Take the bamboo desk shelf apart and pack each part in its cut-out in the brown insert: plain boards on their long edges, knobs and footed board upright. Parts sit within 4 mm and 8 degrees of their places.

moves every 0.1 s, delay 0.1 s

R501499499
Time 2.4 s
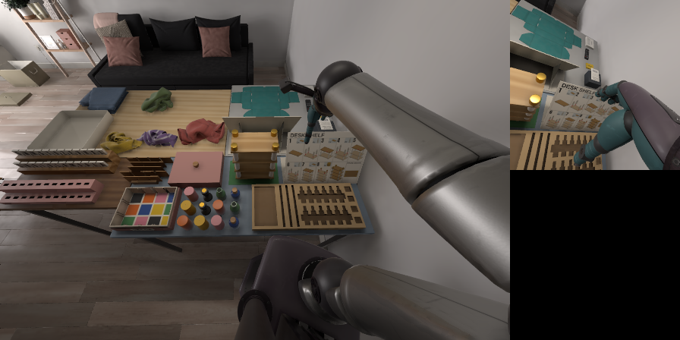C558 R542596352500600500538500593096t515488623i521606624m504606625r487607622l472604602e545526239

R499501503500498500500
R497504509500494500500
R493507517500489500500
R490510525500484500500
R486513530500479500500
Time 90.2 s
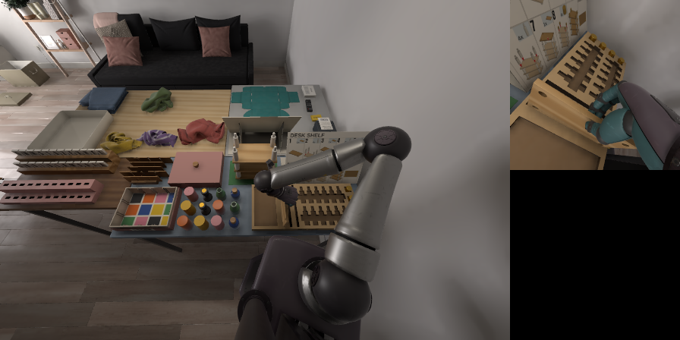C558 R536686327496600504600504502004t516537624i523555625m506556625r490540558l479538554e583584319

R501506501
R500506501498500500500
R500506501
R500506501498500500500
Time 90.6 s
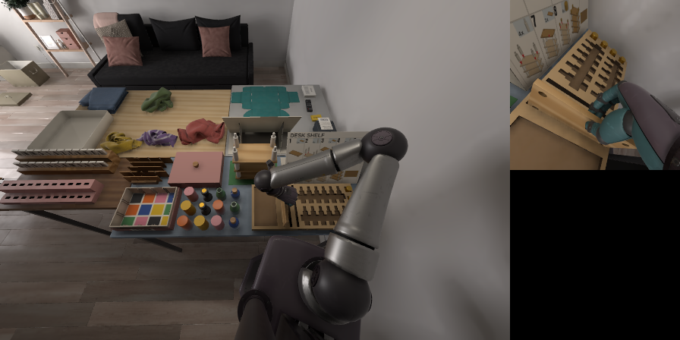C558 R536688328496600502600504501004t516537624i523555625m506556625r490540558l479538554e583586320

R501506501
R501505501
hold
R501499499
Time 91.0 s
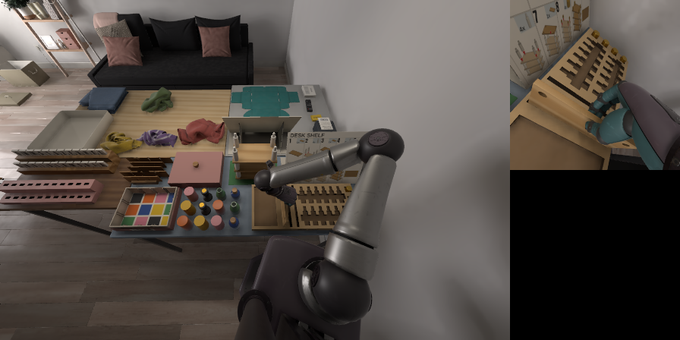C558 R536690328496600500600504501004t516537624i523555625m506556625r490540558l479538554e582587321

R500499498
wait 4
Rt504537480i496481491m498482490l500499500
Rt501519493i498491497m499491496l500499500
Rt499500500i499500500m499500500l500501500
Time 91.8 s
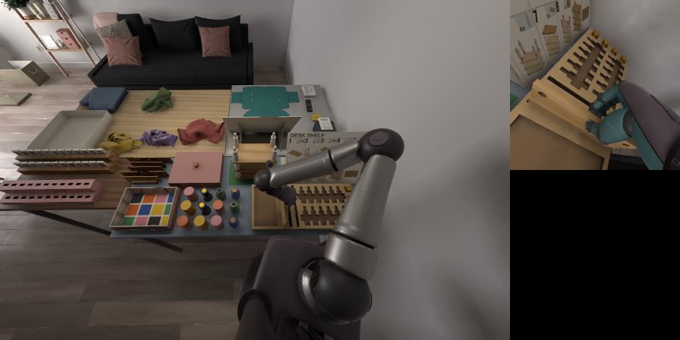C558 R536690328496600500600504501004t516537624i524555625m507556625r490540558l479538554e582587321

Rt499498500i497503500m499502500l500501500
Rt500496500i500504500m500504500
Ri500503500
hold
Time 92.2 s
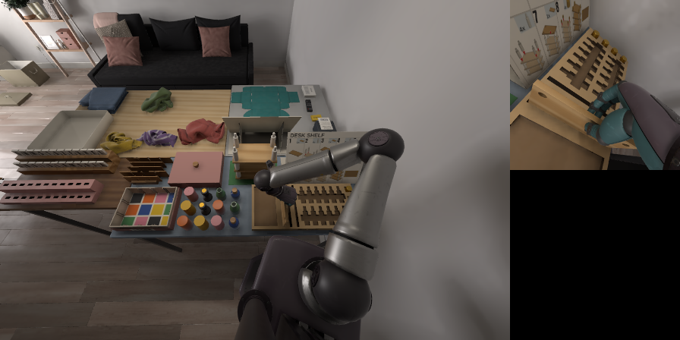C558 R536690328496600500600504501009t516534624i524558625m507558625r490540558l479539554e582587321

Rm500502500r500500502l501500502
Rt499500500i500501500
R501493499r500501505l500501504
R501482500i500501500r500500504l500500503
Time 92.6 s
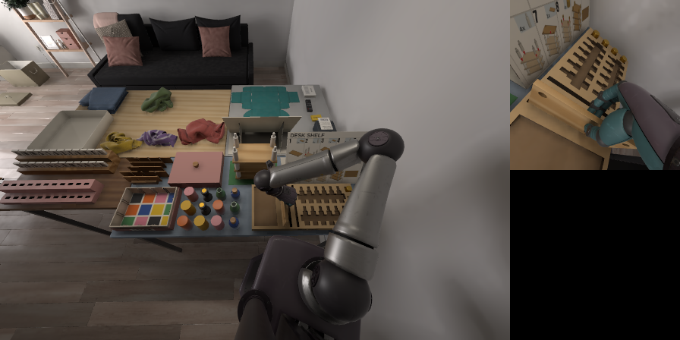C558 R536690328496600500600504501014t516532624i524560625m507561625r491540560l479538555e582587321

R500470506504499501500r500499503l500500503
R499460515510498501500r500500502
R497458525516496502500r500500502l500500501
R496462533521495503500e504472483
